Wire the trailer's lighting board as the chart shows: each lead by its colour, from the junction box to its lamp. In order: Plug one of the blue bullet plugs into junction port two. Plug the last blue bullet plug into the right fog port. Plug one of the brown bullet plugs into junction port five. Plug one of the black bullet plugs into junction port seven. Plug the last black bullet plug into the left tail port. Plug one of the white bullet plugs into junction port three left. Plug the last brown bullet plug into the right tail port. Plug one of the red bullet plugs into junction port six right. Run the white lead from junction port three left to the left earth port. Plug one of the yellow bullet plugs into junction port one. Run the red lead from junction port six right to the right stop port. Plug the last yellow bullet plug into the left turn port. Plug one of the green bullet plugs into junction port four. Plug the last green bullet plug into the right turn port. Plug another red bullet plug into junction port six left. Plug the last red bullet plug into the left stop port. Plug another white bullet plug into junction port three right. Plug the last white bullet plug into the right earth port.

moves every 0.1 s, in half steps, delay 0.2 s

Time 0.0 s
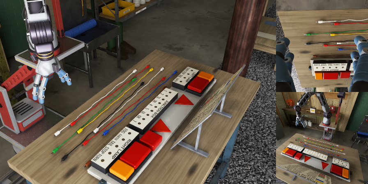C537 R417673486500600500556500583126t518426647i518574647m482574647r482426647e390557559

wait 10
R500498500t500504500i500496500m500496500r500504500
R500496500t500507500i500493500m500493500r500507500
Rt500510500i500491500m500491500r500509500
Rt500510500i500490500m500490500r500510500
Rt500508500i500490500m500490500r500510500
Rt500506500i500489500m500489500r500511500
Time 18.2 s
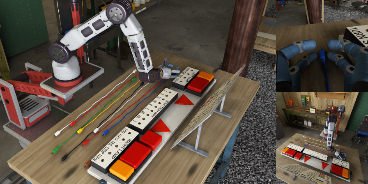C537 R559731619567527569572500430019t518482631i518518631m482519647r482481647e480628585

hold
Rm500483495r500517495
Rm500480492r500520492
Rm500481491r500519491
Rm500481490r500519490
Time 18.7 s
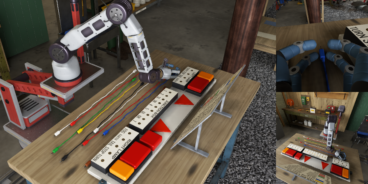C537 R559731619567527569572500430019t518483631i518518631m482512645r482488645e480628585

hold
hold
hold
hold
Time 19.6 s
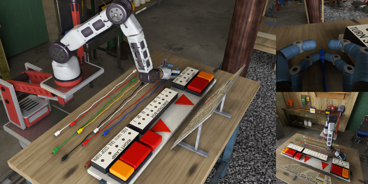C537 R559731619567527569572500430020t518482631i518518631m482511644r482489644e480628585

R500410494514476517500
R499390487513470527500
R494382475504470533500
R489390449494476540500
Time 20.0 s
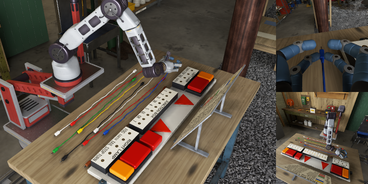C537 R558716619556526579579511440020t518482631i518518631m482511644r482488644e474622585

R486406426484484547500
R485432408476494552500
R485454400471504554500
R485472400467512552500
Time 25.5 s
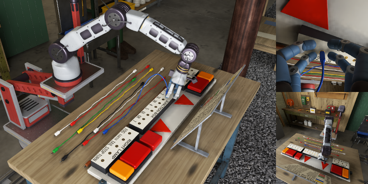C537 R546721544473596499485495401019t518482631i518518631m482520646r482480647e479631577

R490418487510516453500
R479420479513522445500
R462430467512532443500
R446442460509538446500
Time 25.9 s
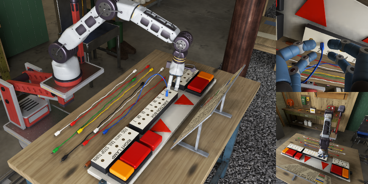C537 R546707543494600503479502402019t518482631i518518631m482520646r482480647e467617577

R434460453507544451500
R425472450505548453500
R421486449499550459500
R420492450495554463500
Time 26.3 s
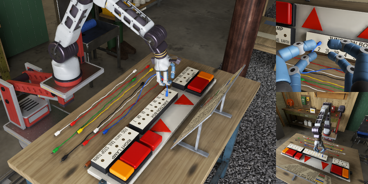C537 R538694535533594507459521411019t518482631i518518631m482520646r482480647e443601579

R418498451490558470500
R415500451486560474500
R415504451482560482500
R415508451480562486500
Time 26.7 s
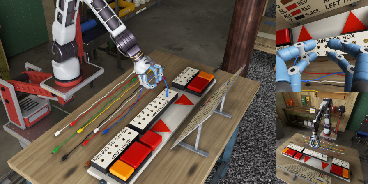C537 R522692524556582487436533431019t518482631i518518631m482520646r482480647e425593585

R417512453479560487500
R417514453476558487500
R417520453476558490500
R420520453473558493500
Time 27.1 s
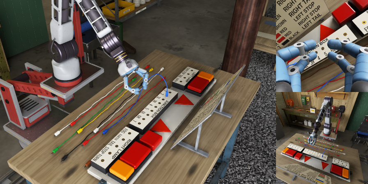C537 R505692513553571453416535458019t518482631i518518631m482520646r482480647e417589592

R424522454473556501500
R430524457474556508500
R437528459476556515500
R444532460476554521500
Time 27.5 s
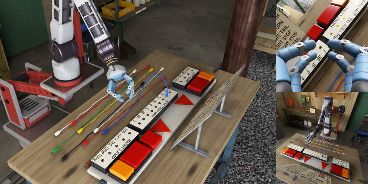C537 R487696503532557425407535488019t518482631i518518631m482520646r482480647e419590591

R452538463479554527500
R461544466481552530500
R473556473484552532500
R486564480486550534500
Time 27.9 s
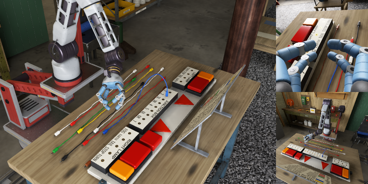C537 R473701494493546411405523519019t518482631i518518631m482520646r482480647e433596582

R497564489489542531500
R503556494491532525500
R504546499496518516500
R504536499500508508500
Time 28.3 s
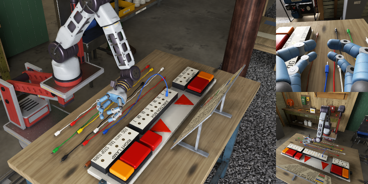C537 R467713490455531417413506550019t518482631i518518631m482520646r482480647e456612569

R501518499
hold
hold
hold
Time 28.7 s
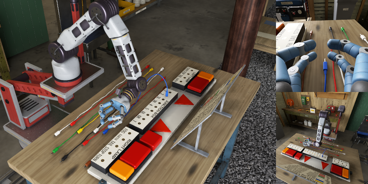C537 R468720490445526421418500557019t518482631i518518631m482520646r482480647e464621565

R500522508500504500500
R498544516501506501500
R499552513
R499540504501502499500
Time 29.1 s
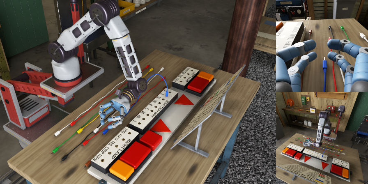C537 R468723491444526422419500558019t518482631i518518631m482520646r482480647e465622564

R501530501
R500520500
R500510500
hold
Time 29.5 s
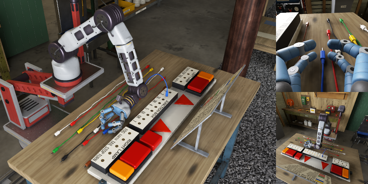C537 R467731492443527423420500559019t518482631i518518631m482520646r482480647e469628562

hold
Rm500491500r500508499
Rm500480492r500520492
Rm500480492r500520492
Rm500481491r500519491
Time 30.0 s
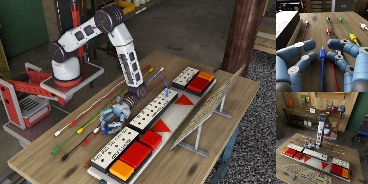C537 R467731492443527423420500559019t518482631i518518631m482516646r482484647e470629562

Rm500481490r500519490
hold
hold
hold
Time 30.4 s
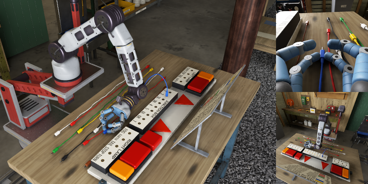C537 R467731492443527423420500559019t518482631i518518631m482511644r482489644e470629562

hold
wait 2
R499484501500496494500
R496468501503490489500
R492456500509480477500
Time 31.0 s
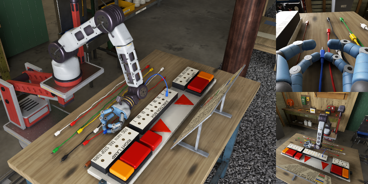C537 R467731492443527423419500559020t518482631i518518631m482511644r482489644e470629562

R489458497514472469500
R486450497519466459500
R486448497523464455500
R486440497524464451500
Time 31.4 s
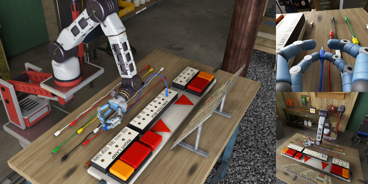C537 R466724492458538418413509549020t518482631i518518631m482511644r482489644e459616567

R489440494527464451500
R492434491530462454500
R499430487534460458500
R511426480536456465500
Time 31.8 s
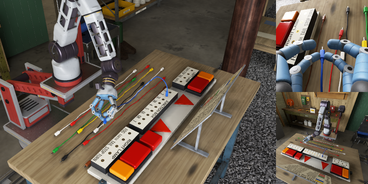C537 R465713491495560420410532530020t518482631i518518631m482511644r482489644e431597577

R524428470536450473500
R540438463535444482500
R553450456533438487500
R564466454533436499500
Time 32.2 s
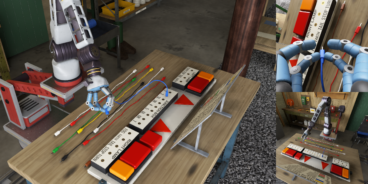C537 R468700488533574441413548512020t518482631i518518631m482511644r482489644e412590585

R568478452532438507500
R571490455531440520500
R570500459530442530500
R569512465525446540500
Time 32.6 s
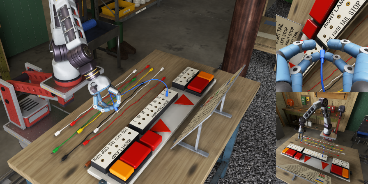C537 R480692481551583478414549486020t518482631i518518631m482511644r482489644e415595571

R564524468522452545500
R552538476521462552500
R540552483519470557500
R527556490515480550500
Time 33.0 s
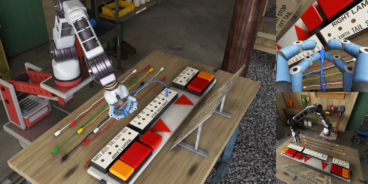C537 R493694474529595511413531461020t518482631i518518631m482511644r482489644e431611548

R516558496511488537500
R506548497507494521500
R503540500
R500520500501500501500
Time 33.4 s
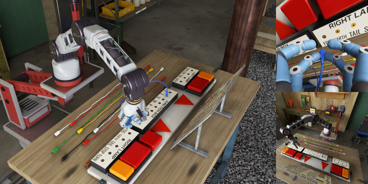C537 R497705472493597523414506449020t518482631i518518631m482511644r482489644e449634535

hold
hold
hold
hold
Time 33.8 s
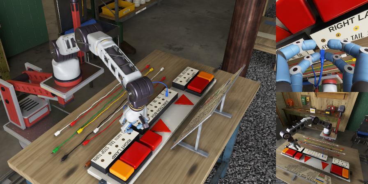C537 R498710472489596525414503449020t518482631i518518631m482511644r482489644e451639533

hold
hold
R500514497503500503500
R500526497504500504500
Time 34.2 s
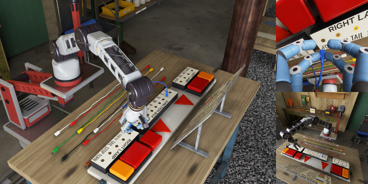C537 R498710472489596525414503449020t518482631i518518631m482511644r482489644e451638533

R500534497
R500526500
R500526500
R500526500
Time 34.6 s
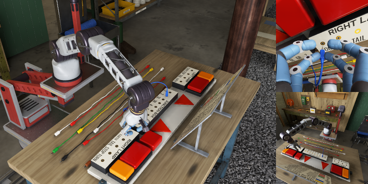C537 R498714472487596527414503449020t518482631i518518631m482511644r482489644e452642531

R500528500
R499530501
R497532503
R497532503
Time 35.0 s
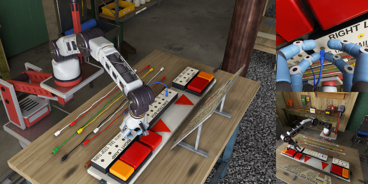C537 R498719472487596527414503449020t518482631i518518631m482511643r482489644e452643531

R499530501
hold
R500506500
R500500500
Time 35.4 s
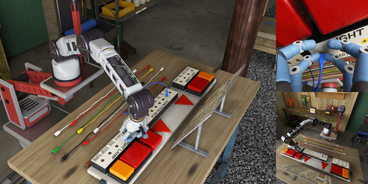C537 R497722472487595527414503449020t518482631i518518631m482510642r482488643e452644530

R500500500
hold
hold
Rm500510499r500492500
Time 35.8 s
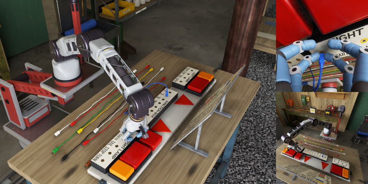C537 R497722472487595527414503449020t518482631i518518631m482510642r482488644e452644531

Rm500509498r500490499
Rm500509498r500490498
Rm500507501r500495501
Rm500500504r500501503
Rm500495503r500505503
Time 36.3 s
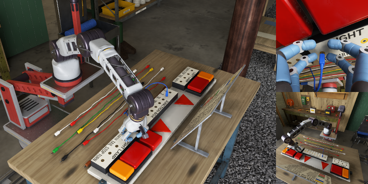C537 R497722472487595527414503449020t518482631i518518631m482518640r482480643e452644531

Rm500495503r500505502
Rm500498503
Rm500500502
hold
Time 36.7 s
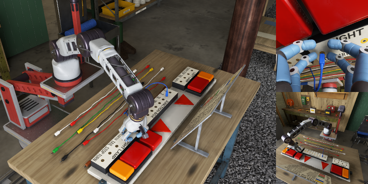C537 R497722472487596527414503449020t518482631i518518631m482517644r482482646e452644531

hold
hold
R503482497
R504466496
R501466499
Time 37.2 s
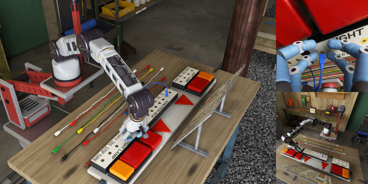C537 R497722472487596527414503449019t518482631i518518631m482517646r482483646e452644531

R499480501
R497490503
hold
hold
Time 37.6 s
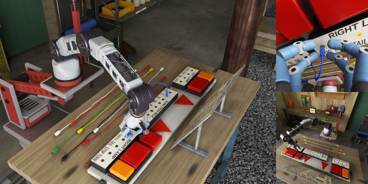C537 R498716471487596527414503449019t518482631i518518631m482517646r482484646e452643531

hold
Rm500482493r500519492
Rm500481491r500519491
Rm500481491r500519491
Rm500482490r500518490
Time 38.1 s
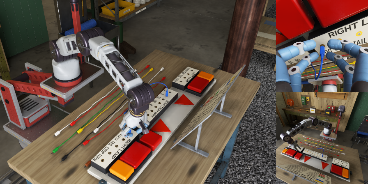C537 R497716472487596527414503449019t518482631i518518631m482513645r482487645e452642531

hold
hold
hold
hold
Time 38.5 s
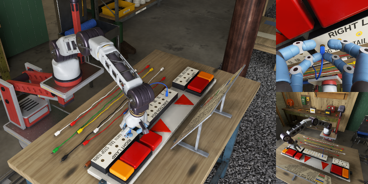C537 R497716472487596527414503449020t518482631i518518631m482509643r482492643e452642531

hold
R500508500
R500516500
R499526501
R499534504
R499534504
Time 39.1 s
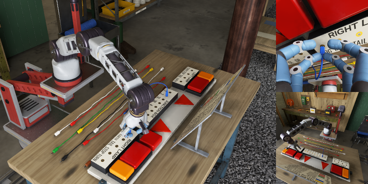C537 R498716471487596527414503449020t518482631i518518631m482509643r482491643e452643531

hold
R499512501
R500500500
R500496500
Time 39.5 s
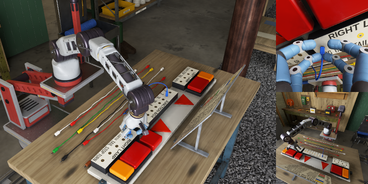C537 R497718472487595527414503449020t518482631i518518631m482509642r482491642e452643531

hold
hold
hold
Rm500510499r500490499
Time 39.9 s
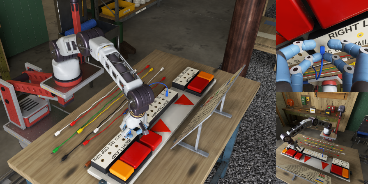C537 R497717472487595527414503449020t518482631i518518631m482509643r482492643e452643531

Rm500509498r500491498
Rm500509498r500491498
Rm500510502r500490502
Rm500505504r500495504
Rm500500504r500499504
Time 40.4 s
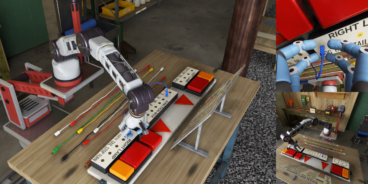C537 R497717472487596527414503449020t518482631i518518631m482516641r482484641e452642531

Rm500499503r500501503
hold
Rm500500501
hold
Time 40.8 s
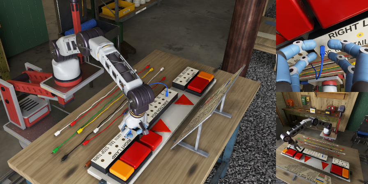C537 R497717472487596527414503449020t518482631i518518631m482520645r482480646e452642531

Rr500500501
hold
R500498500
R503480497497500497500
R504458496496498493500
R507434499496492484500
R511424506499484473500
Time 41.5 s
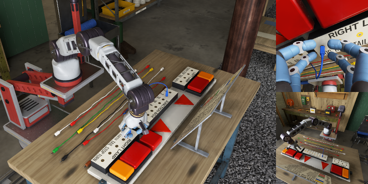C537 R498716471488596526414503449019t518482631i518518631m482520646r482480647e452642531

R518424524506472460500
R527436544510464453500
R532454564513458451500
R536468577514458452500
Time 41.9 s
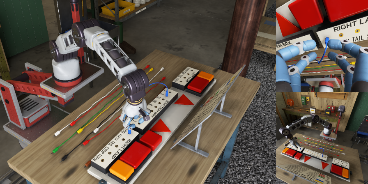C537 R500702473502597525422517440019t518482631i518518631m482520646r482480647e447632535

R536482585516460451500
R536488588516462448500
R535492592513464445500
R536496594512468443500
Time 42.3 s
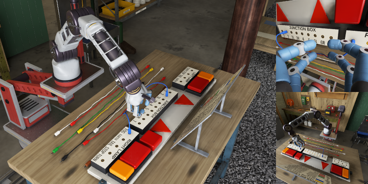C537 R508694488524589539454546424019t518482631i518518631m482520646r482480647e442622542

R535498601510472442500
R536502605507476439500
R538506612503480438500
R539508616500484438500
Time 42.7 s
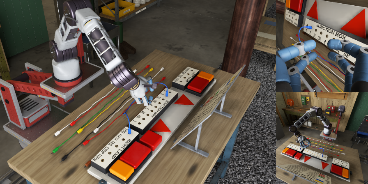C537 R516693508545571554494563422019t518482631i518518631m482520646r482480647e438615548

R538512620496490439500
R539514622490494442500
R539518625483498446500
R540522623479500450500
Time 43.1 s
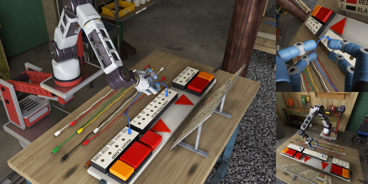C537 R524693532565547560529558424019t518482631i518518631m482520646r482480647e437609556

R539528622475502457500
R538538618471504464500
R533552610465504470500
R531568596463504477500
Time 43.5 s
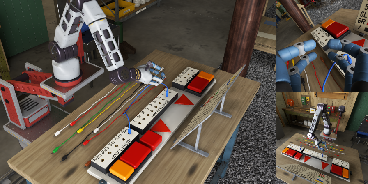C537 R532697557578529555546534418019t518482631i518518631m482520646r482480647e441606565

R521578567468506487500
R511578537475508494500
R503562514484506498500
R501542504494502503500
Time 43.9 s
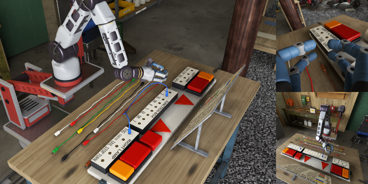C537 R538710576584528546546506412019t518482631i518518631m482520646r482480647e451608571

R501520499
hold
hold
R499500499
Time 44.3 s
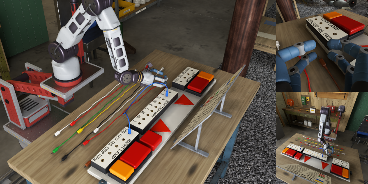C537 R539720578585531542544500410019t518482631i518518631m482520646r482480647e457612570

hold
hold
R497512500
R494526497
